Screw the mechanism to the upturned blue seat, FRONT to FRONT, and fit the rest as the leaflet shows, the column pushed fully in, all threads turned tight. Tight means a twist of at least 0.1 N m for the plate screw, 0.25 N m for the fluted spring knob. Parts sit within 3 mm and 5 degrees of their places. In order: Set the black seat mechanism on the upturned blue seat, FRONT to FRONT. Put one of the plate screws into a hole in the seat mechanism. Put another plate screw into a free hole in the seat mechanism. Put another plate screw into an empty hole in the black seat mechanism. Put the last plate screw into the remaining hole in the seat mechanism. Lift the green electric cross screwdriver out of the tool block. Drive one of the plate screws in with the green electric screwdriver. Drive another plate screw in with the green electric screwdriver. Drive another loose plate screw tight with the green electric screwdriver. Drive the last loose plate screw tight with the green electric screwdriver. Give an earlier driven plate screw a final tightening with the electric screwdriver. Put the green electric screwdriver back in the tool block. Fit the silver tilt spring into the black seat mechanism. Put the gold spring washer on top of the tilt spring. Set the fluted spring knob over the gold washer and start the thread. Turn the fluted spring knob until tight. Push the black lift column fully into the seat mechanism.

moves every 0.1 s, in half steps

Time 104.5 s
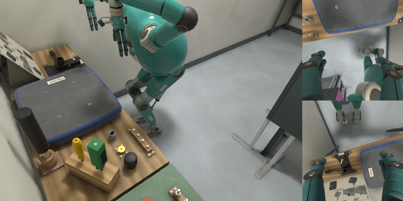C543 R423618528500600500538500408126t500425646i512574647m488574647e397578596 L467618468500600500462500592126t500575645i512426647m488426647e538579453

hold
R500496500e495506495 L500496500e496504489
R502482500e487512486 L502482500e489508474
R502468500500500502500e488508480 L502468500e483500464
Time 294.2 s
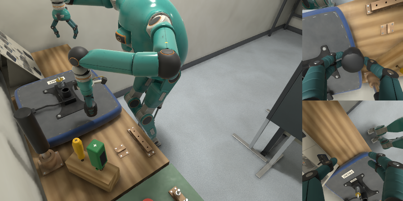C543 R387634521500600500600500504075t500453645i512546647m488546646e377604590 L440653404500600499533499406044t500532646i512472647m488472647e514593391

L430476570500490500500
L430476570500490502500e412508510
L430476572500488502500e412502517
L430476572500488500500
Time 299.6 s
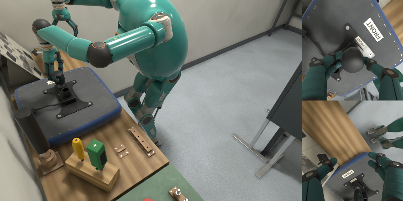C543 R387634521500600500600500504075t500453645i512546647m488546646e377604590 L393652451500600498525502597043t500532646i512472647m488472647e457599414

L502504502502606500500
L502504502502608500500
L502504502500608498500
L500504502500608498500e500494500
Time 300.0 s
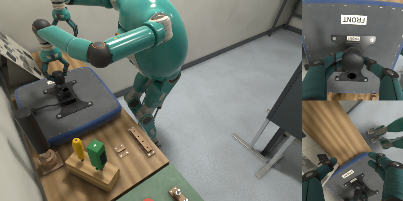C543 R387634521500600500600500504075t500453645i512546647m488546646e377604590 L393652451500600499587501550043t500532646i512472647m488472647e457599413

L500504500500608500500
L502504500500606500500
L502504500500600498500
L500504500500562498500
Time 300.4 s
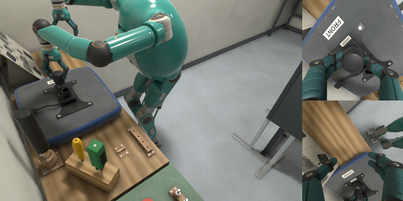C543 R387634521500600500600500504075t500453645i512546647m488546646e377604590 L393652451500600499596500473043t500532646i512472647m488472647e457598413

L500504500500522500500
hold
hold
L500504500500498498500t500492498i500507498m500507498
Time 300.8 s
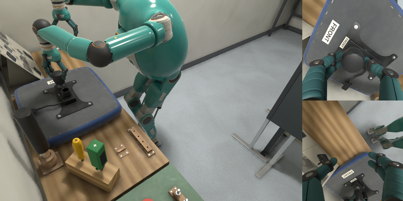C543 R387634521500600500600500504075t500453645i512546647m488546646e377604590 L393652451499600499593500464043t500532646i512472647m488472647e457598413

L500504500500494498500t500499500i500501500m500501500
L502504500500492500500t500501500i500498500m500498500
L502504500500492500500t500502500i500497500m500497500
L502504498500482498500t500504500i500496500m500496500
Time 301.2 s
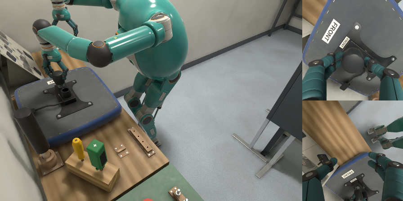C543 R387634521500600500600500504075t500453645i512546647m488546646e377604590 L393652451500600499595500469048t500534646i512470647m488469647e457598413

L500502498500468500500t500506500i500492500m500492500
L500500500500438500500t500503500i500492500m500494500
L500498500500410500500i500495500
L500500500500400500500m500499500
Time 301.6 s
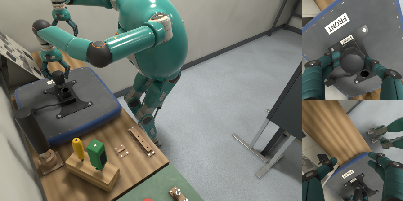C543 R387634521500600500600500504075t500453645i512546647m488546646e377604590 L393652451500600499599500514059t500539646i512462647m488463647e457599413

L500500500500398500500i500501500
L500500500500396500500i500501500
L500500500500396502500
L500500500500396502500
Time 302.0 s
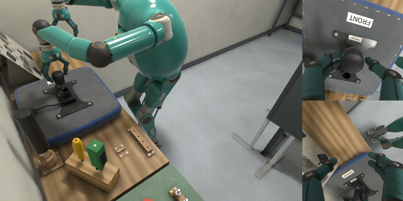C543 R387634521500600500600500504075t500453645i512546647m488546646e377604590 L393652451500600499560501580059t500539646i512463647m488463647e457599413

L500500500500398500500
L500500500500396500500
L500502500500396500500
L500500500500396500500
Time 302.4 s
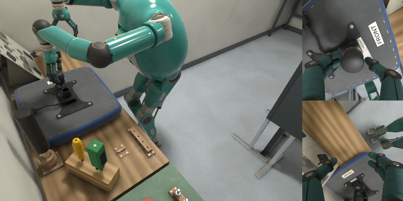C543 R387634521500600500600500504075t500453645i512546647m488546646e377604590 L393652451500600499485501599059t500539646i512463647m488463647e457599413

L500500500500396500500
L500500500500398500500
L500500500500396500500
L500500500500396500500
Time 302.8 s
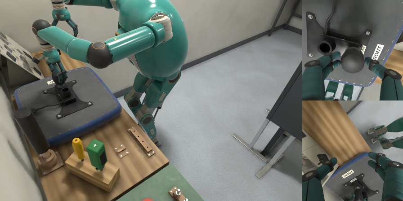C543 R387634521500600500600500504075t500453645i512546647m488546646e377604590 L393652451500600499419501559059t500539646i512463647m488463647e457600413

L500500500500396500500
L500500500500396500500
L500500500500398500500
L500500500500398500500
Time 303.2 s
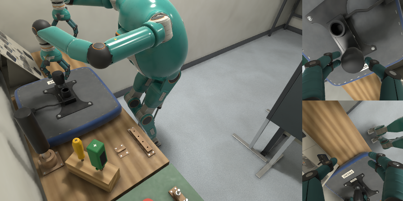C543 R387634521500600500600500504075t500453645i512546647m488546646e377604590 L393652451500600499401500484059t500539646i512463647m488463647e457600413

L500500500500396500500
L500500500500396500500e502494500
L500500500500396500500
L500500500500396500500
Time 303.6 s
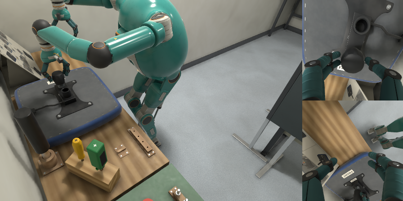C543 R387634521500600500600500504075t500453645i512546647m488546646e377604590 L393652451500600499442499419059t500539646i512463647m488463647e457599413

L500502500500398500500
L500500500500398500500
L500500500500396500500
L500500500500396500500
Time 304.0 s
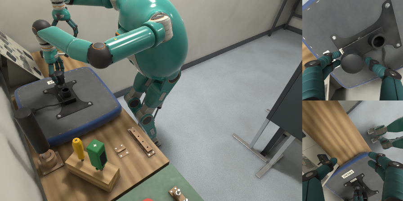C543 R387634521500600500600500504075t500453645i512546647m488546646e377604590 L393652451500600499517499401059t500539646i512463647m488463647e457600413

L500500500500404500500
L500500500500440500500
hold
hold
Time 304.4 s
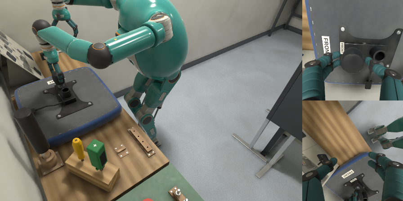C543 R387634521500600500600500504075t500453645i512546647m488546646e377604590 L393652451500600499559499420059t500539646i512463647m488463647e457600413

L500500500500500500500
hold
Lt500496500i500504500m500504500
L500500500500504500500t500495500i500505500m500505500
L500500500500508500500t500495500i500505500m500505500
L500500500500512500500t500495500i500505500m500505500
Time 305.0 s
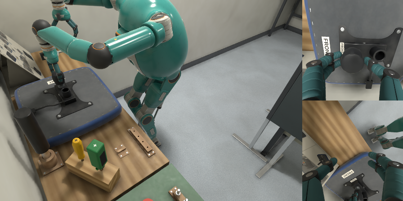C543 R387634521500600500600500504075t500453645i512546647m488546646e377604590 L393652451500600499557499418051t500534646i512467647m488467647e457600413

L500500500500516500500t500495500i500505500m500505500
L500500500500524500500t500498500i500506500m500506500
L500500500500538500500t500497499i500502499m500502499
L500500500500566500500t500491497i500506498m500506498
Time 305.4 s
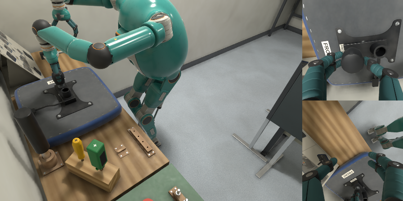C543 R387634521500600500600500504075t500453645i512546647m488546646e377604590 L393652451500600499540499408046t500533646i512470647m488470647e457600413

L500502500500590500500t500484496i500510497m500510497
L500500500500600500500t500483495i500511497m500512497
L500500500500602500500t500484496i500511498
L500500500500604500500
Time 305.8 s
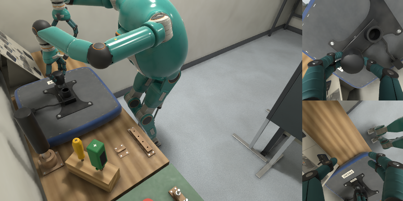C543 R387634521500600500600500504075t500453645i512546647m488546646e377604590 L393652450500600499469499405044t500531645i512470646m488470646e457600413

L500500502500604500500i500511498m500512497
L500500502500602500500
L500500502500602500500
L500500502500602500500
